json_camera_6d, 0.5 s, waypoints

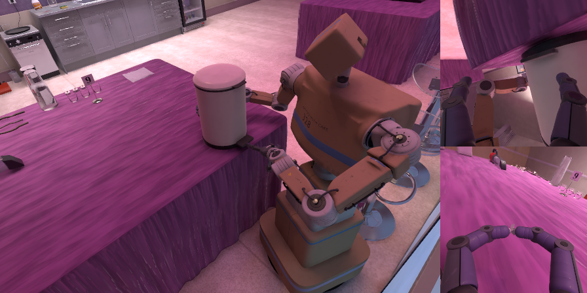R -142 -206 1523, -95 30 10, -19 -79 59, 6, tips 0 -14 129, 0 9 130. L 207 -4 1241, -12 -25 96, -99 -4 -13, 126, tips 0 75 146, 0 -74 147. Camera 1654, -9 -76 -64
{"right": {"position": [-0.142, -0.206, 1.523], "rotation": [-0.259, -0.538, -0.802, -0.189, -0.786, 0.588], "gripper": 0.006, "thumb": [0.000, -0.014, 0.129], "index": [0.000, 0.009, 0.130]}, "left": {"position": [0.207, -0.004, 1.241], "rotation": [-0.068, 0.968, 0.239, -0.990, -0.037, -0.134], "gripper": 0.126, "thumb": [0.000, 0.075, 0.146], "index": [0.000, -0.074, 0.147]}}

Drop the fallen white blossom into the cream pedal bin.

{"right": {"position": [-0.142, -0.224, 1.536], "rotation": [-0.259, -0.540, -0.801, -0.194, -0.783, 0.591], "gripper": 0.000, "thumb": [0.000, -0.012, 0.128], "index": [0.000, 0.006, 0.128]}, "left": {"position": [0.199, -0.017, 1.269], "rotation": [-0.071, 0.968, 0.240, -0.991, -0.041, -0.126], "gripper": 0.126, "thumb": [0.000, 0.075, 0.146], "index": [0.000, -0.074, 0.147]}}
